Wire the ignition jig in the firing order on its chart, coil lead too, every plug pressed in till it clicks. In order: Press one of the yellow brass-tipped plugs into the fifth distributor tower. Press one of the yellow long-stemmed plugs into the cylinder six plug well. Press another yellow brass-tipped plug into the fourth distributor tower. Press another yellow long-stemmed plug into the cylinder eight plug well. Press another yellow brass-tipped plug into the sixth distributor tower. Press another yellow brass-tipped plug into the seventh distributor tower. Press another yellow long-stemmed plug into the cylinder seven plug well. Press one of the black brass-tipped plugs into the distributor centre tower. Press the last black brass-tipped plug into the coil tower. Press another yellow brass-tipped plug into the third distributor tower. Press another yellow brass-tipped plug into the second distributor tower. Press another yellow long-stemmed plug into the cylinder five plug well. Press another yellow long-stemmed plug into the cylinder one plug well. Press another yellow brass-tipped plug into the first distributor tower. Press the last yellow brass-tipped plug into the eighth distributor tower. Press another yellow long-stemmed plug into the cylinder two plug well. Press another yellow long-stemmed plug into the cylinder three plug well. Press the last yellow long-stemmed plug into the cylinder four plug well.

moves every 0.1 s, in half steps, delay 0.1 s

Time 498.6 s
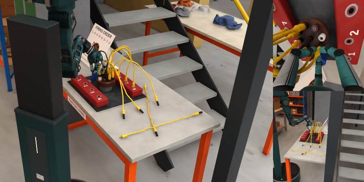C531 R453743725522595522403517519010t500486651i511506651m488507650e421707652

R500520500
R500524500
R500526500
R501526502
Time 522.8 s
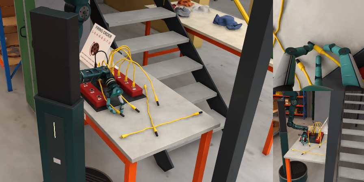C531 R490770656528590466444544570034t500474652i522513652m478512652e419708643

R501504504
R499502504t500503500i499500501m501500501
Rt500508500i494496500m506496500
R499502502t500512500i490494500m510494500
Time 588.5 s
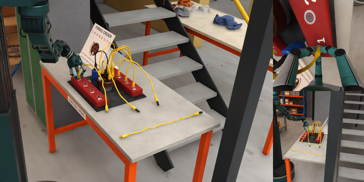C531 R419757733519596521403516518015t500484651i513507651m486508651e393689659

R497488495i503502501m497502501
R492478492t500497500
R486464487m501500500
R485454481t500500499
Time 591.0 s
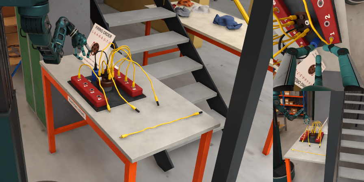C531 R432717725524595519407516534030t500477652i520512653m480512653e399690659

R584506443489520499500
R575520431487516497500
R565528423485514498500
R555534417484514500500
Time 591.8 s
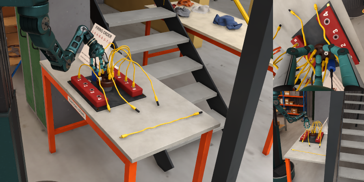C531 R460726696526597496418524551030t500477652i520512653m480512653e411696648

R547550419487524507500
R543554420486524510500
R538560424487526512500
R530562426489526513500
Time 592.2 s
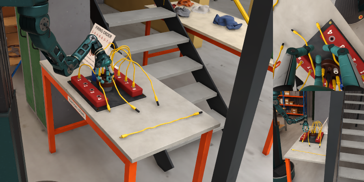C531 R470736679519597484425525562030t500477652i520512653m480512653e416698642

R521556437491526513500
R511544454495522512500
R504528474498518509500
R500516485499512504500
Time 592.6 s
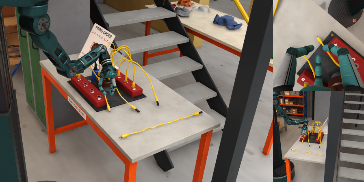C531 R474748666506597476435522573030t500477652i520512653m480512653e421698639

R500506494499508502500
R499502498
R500500500
hold
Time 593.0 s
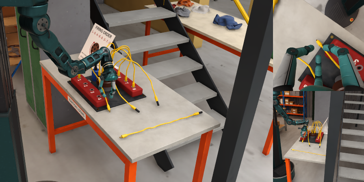C531 R474750664502597475439521577030t500477652i520512653m480512653e423698639

hold
R501514498502500501500
R502530493504502501500
R501546489508504500500
R503554487508504500500
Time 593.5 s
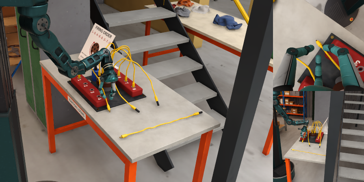C531 R474753664501597476439520577030t500477652i520512653m480512653e423698639

R503554487508504500500
R500544492
R498532499504500499500
R497524503502500499500
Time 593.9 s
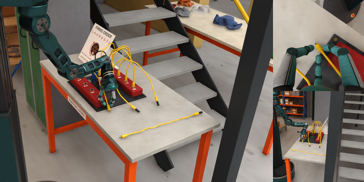C531 R475763661500598481442516580030t500477652i520512653m480512653e423699636

R497518503
R499512502
hold
R500502500
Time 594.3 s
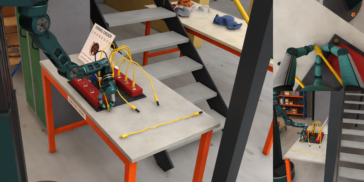C531 R474767662500598481442515580030t500477652i520512653m480512653e423699636

hold
Rt500505500i495497499m505497499
Rt500510500
Rt500504501i495497500m505497500
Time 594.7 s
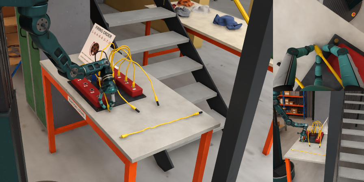C531 R474768662500598482442515580025t500479652i518510653m482510653e423699637

Rt500505500i496498500m504498500
Rt500499500i496498500m504498500
Rt500504498i496498498m504498498
Rt500507496i492495495m508496495
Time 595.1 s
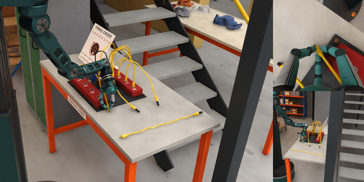C531 R474767662500598482442515580016t500483653i514508653m486508653e423699637

Rt500509497i491495495m509495495
Rt500509497i490494495m510494495
Rt500509497i489494495m510494495
Rt500509496i488493494m512493494
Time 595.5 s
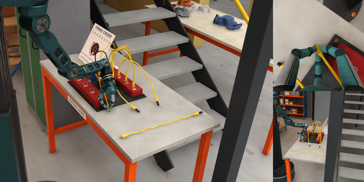C531 R474767662500598481442515580013t500486652i513508652m487508652e423699637

R498502501t500510495i487492493m513493493
Rt500511495i486492492
R499490498t500512494i485491491m515492492
R502470491499500502500i484491490m516491491
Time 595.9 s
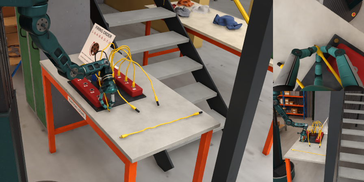C531 R474767662501598481442515580013t500486652i513508652m487508652e423699637

R501444498499496504500t500513493i483490489m517491490
R499424511502488508500i482490489m517490489
R492418531506482507500t500514492i481489488m518490488
R485426552513478501500t500515492m519489488
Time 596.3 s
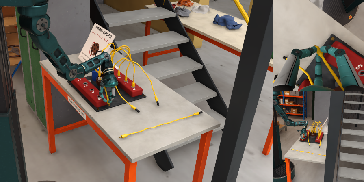C531 R474755663498598482437513577012t500487652i513507652m487507651e422700635

R474438567517478493500t500516491i479488486m520489487
R467448573520480489500
R461452572524482488500t500517491i478487485m522488486
R457452571526482487500t500518490i477487484m523487485
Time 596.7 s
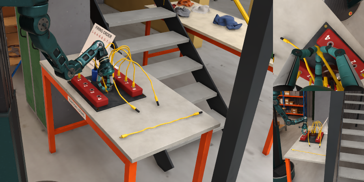C531 R468743677505600495426507567011t500487652i513507651m488507651e419700637

R456458567529486492500t500518489i476486483m524487484
R461466564533490502500t500519489i475486482m524486483
R473478561534498512500t500520488i474486481m525486482
R485488560530504521500i473485480m526486481
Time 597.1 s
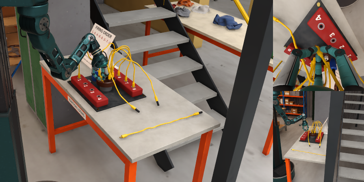C531 R460734691508598517421496561011t500488651i513507651m488507651e414701638

R491496562526508526500t500521487i472485479m527485480
R493500568522512529500t500522487i472484479m528485480
R494504570516516529500t500522486i471484478m529484479
R493508566508518531500t500523486i470483477m529484478
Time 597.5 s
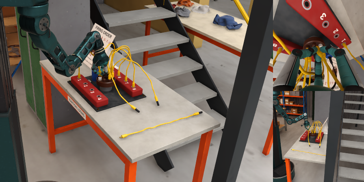C531 R457734705492594534428471564010t500488651i512507651m488507651e418698642

R491510554504518530500t500524484i470482476m530483476
R495510536500516525500
R499510519499514519500
R502508508497510513500
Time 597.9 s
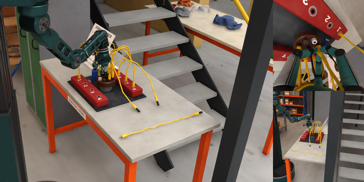C531 R456736715478590537443458571010t500488651i512507651m488507651e424690650

R501504502498506509500
R500502500
R500502500501502502500
hold
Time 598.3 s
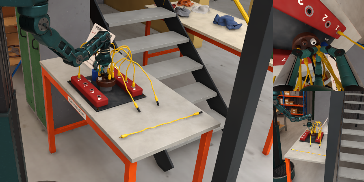C531 R456737716475589537449455573010t500488651i512507651m488507651e427688652

R500500500
hold
hold
R501508502
R501518502
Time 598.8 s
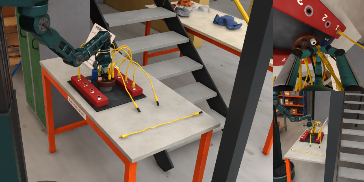C531 R456737716475589537449455573010t500488651i512507651m488507651e427688652

R501520502
R501518502
R500516500
R500514500
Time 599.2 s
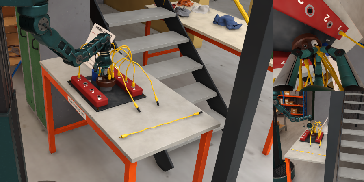C531 R456741716475589537449455573010t500488651i512507651m488507651e427688652

R500512500
R500510500
hold
hold
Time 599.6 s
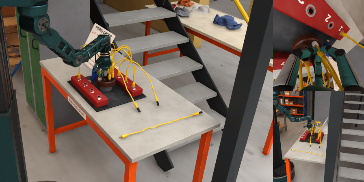C531 R456743716475589538449455573010t500488651i512507651m488507651e427688652

hold
R500508500
R498512501
R498516501
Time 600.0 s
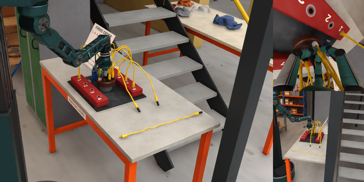C531 R456743716475589538449455573010t500488651i512507651m488507651e427688652

R500518500
R500522500
R498526501
R498528501
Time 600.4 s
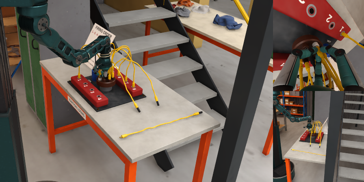C531 R456744716475589538449454573010t500489651i512507651m488507651e427688652

R498526501
R498524501
R498526501
hold
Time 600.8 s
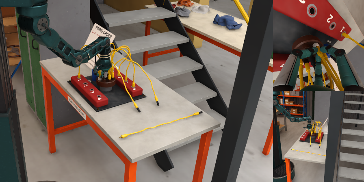C531 R456745716475589539449454573010t500489650i512507651m488507651e427688652

hold
R498518501t500520488i473484480m527484480
R498508501t500508495i485491491m515491491
R498504501t500495501i500500499m499500500
R498502501t500490502i506504502m494504502
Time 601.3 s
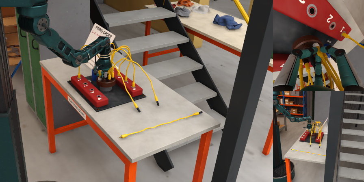C531 R456745716475589538449454573010t500488651i513507651m488507651e426688652

Rt500490502i507504502m493504502
R499498498t500492502i507504502m493504502
R504486493t500498500i503502500m494503501
R509474485i501500500m495503501
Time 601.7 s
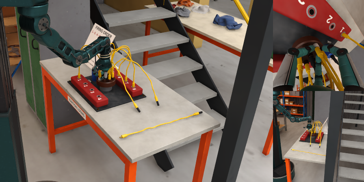C531 R455745716475589537449455573026t500478653i519511653m483510652e426689652

R511464472i499499500
R513458463500496500500t500499500i501500500m497502500
R516466457504486499500m500500499
R518480452508476498500m501499499
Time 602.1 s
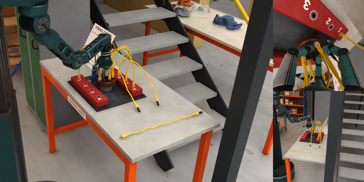C531 R458738711475589537449455573030t500478652i520511653m478513653e427690649

R528498433504474499500m502499500
R536508416498474501500
R544518406493478504500
R547522405489482505500
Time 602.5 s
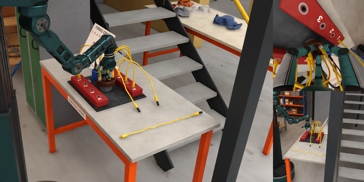C531 R463736698469589535437454562031t500477652i521512652m479512653e428695641

R554524405486486504500
R556524407485488504500
R557522409485490504500
R557522411485490504500
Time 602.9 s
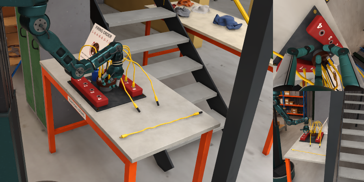C531 R473741678463590523431456558030t500477652i521512652m479512653e433696634

R557522411484490502500
R556520407484488502500
R552518406484488502500
R549516404484488502500
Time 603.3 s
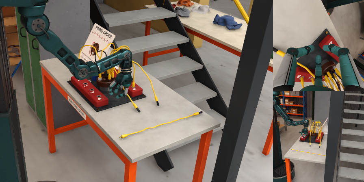C531 R485746659459590511428461557030t500477652i521512652m479512653e440694629

R547514405484490500500
R545514403484490500500
R544512400485488500500
R542510400485488500500
